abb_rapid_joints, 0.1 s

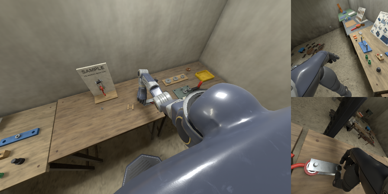R joints 23 50 -17 32 29 -114 -154, 473 -311 863, 1 0 -100, -78 63 -1, 14, tips 17 26 107, 17 68 108, 6 44 74, -10 40 66, -22 39 60. L joints 99 103 -64 119 68 -107 106, 341 480 1251, 25 8 -97, -3 -100 -9, 96, tips 15 12 123, 21 -106 124, 4 -106 125, -13 -107 122, -28 -104 102. Torso joints 690. Base. Head -36 53. Camera 93 -43 1543, 49 -36 -80, -59 -81 0
T_ROB_R: MoveAbsJ [23.4,49.7,-16.7,31.8,28.8,-113.6,-153.7], vmax, fine, tool0;
T_ROB_R: g_MoveTo 14.2;
T_ROB_R: Set_thumb [17.4,26.4,106.8];
T_ROB_R: Set_index [17.3,67.7,108.0];
T_ROB_R: Set_middle [6.4,43.5,73.8];
T_ROB_R: Set_ring [-10.0,40.0,66.2];
T_ROB_R: Set_little [-21.6,38.8,59.9];
T_ROB_L: MoveAbsJ [98.8,102.8,-64.4,119.5,68.5,-106.8,106.4], vmax, fine, tool0;
T_ROB_L: g_MoveTo 96.0;
T_ROB_L: Set_thumb [15.0,12.0,123.1];
T_ROB_L: Set_index [21.1,-105.7,124.2];
T_ROB_L: Set_middle [4.0,-106.2,125.3];
T_ROB_L: Set_ring [-12.5,-106.9,121.5];
T_ROB_L: Set_little [-28.1,-104.4,102.2];
Set_torso [690.1];
Set_base [0.0,0.0,0.0];
Set_head [-36.4,52.7];

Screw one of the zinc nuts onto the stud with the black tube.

T_ROB_R: MoveAbsJ [23.2,50.0,-16.9,31.4,28.7,-113.7,-154.1], vmax, fine, tool0;
T_ROB_R: g_MoveTo 12.2;
T_ROB_R: Set_thumb [17.4,28.4,106.8];
T_ROB_R: Set_index [17.3,65.7,108.0];
T_ROB_R: Set_middle [6.5,43.6,73.9];
T_ROB_R: Set_ring [-10.1,40.5,65.7];
T_ROB_R: Set_little [-21.4,38.8,60.0];
T_ROB_L: MoveAbsJ [98.7,102.8,-64.4,119.4,68.5,-106.8,106.4], vmax, fine, tool0;
Set_base [0.2,0.0,0.0];
